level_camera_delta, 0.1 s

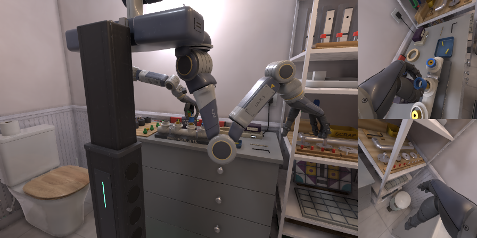R 425 200 603, -1 100 0, 100 1 2, 96, tips 15 -12 123, 21 106 124, 4 106 125, -13 107 122, -28 104 102. L 74 248 1056, 0 100 0, -92 0 -39, 28, tips 14 -25 124, 25 -67 125, 7 -69 125, -10 -43 56, -22 -41 51. Base. Camera 388, 0 24 97, 100 1 0

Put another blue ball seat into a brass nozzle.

R500500500500500500500 L500504499500500500486t501489497i499506499m500505498r500500500l500500500 B500500500
